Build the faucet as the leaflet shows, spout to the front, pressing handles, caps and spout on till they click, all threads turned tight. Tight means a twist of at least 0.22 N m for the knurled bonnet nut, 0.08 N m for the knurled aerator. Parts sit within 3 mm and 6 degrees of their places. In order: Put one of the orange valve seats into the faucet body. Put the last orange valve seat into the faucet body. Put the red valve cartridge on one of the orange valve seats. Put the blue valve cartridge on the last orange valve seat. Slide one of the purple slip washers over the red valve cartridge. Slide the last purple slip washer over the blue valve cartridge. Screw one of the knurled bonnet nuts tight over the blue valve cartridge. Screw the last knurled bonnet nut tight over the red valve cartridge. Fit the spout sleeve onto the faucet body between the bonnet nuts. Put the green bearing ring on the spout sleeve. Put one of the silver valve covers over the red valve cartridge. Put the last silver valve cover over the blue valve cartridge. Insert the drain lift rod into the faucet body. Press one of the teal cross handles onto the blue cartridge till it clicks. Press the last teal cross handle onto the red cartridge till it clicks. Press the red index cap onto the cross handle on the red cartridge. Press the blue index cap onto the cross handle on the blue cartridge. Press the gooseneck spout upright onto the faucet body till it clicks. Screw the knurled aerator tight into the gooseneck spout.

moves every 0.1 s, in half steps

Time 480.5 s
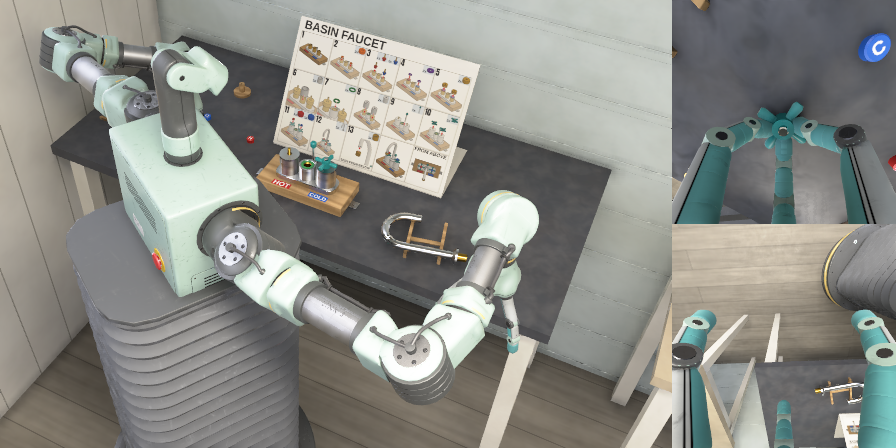C545 R576772473500600500448500585142t500418647i571541647m429541647e538733417 L414834669500600500559500581013t500517646i513488645m493496641e355751640

Lm503502499
Li491515493
L498482499m504502498
L498454499e492504491
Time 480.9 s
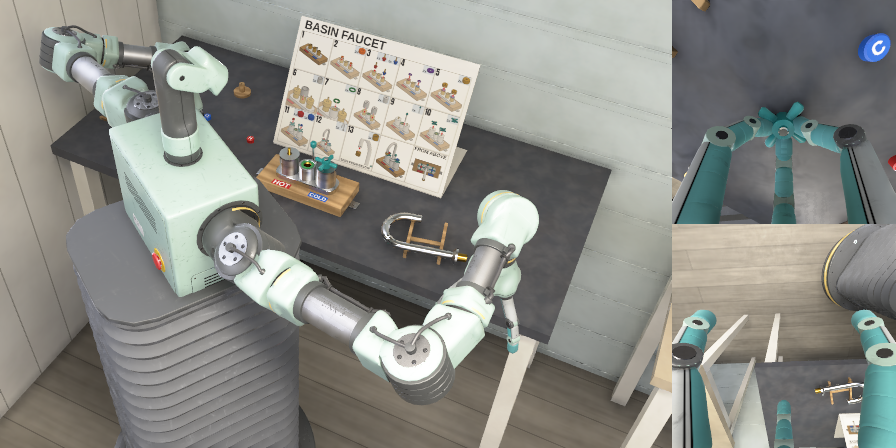C545 R576772473500600500448500585142t500418647i571541647m429541647e538733417 L414834669500600500559500581014t500518646i515489646m493496642e355751639

L518434486
L557432466503502500500t500487494i490516492m505503497
L593442443504504501500
L615446430506506502500i490517492
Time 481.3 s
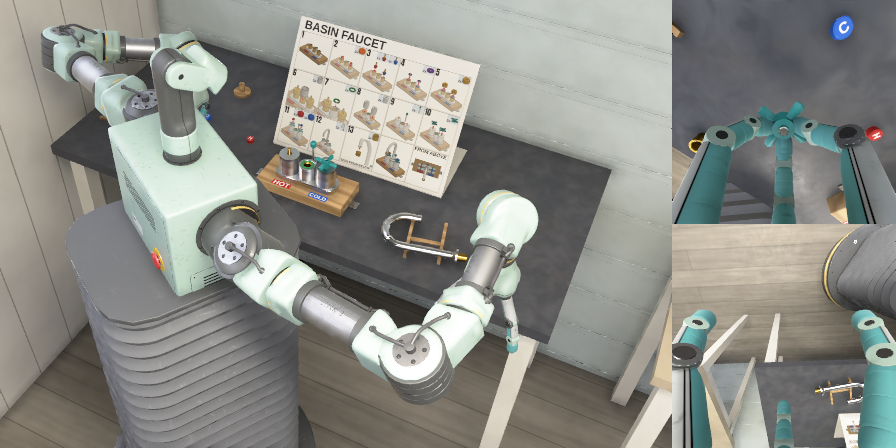C545 R576772473500600500448500585142t500418647i571541647m429541647e538732417 L422823664500600501560499580013t500518646i515490646m493496642e357751641

L625446425506506502500t500486493i489517491
L626444423506504502500t500485493m505503497
L626444423504504501500i488517490m505503496
L626444423504504501500i488518490m506503496
